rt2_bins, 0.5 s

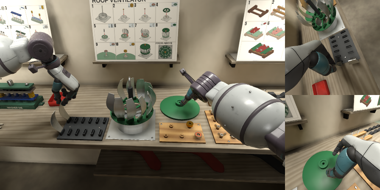R 940 -152 69, 22 49 -84, 91 -41 0, 38, tips 21 18 153, 22 98 154, 8 54 93. L 651 345 115, -16 42 -89, -54 72 44, 0, tips 22 -47 154, 25 -67 156, 9 -54 93. Base. Camera 196 -264 574, 75 36 -55, 41 -91 -3

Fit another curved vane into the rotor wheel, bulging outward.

0 128 128 128 128 128 128 173 128 128 128 128 128 128 128 128 128 140 102 187 120 117 132 255 129 121 125 129 137 125 128 128 123 128 128 128
